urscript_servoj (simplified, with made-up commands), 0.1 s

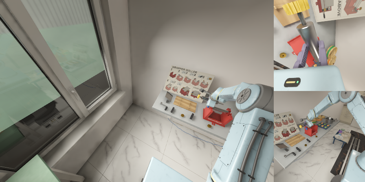R joints 5 45 1 88 10 8 73, 763 -42 196, 66 -1 -76, 76 -1 66, 30. Torso joints 575. Base. Camera 12 226 749, 64 37 -67, 50 -87 0
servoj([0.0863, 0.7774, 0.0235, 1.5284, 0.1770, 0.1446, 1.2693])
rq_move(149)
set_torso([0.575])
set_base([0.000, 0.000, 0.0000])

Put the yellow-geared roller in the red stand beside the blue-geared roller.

servoj([0.3155, 0.7694, 0.2208, 1.6154, 0.1705, -0.0052, 1.1884])
rq_move(255)
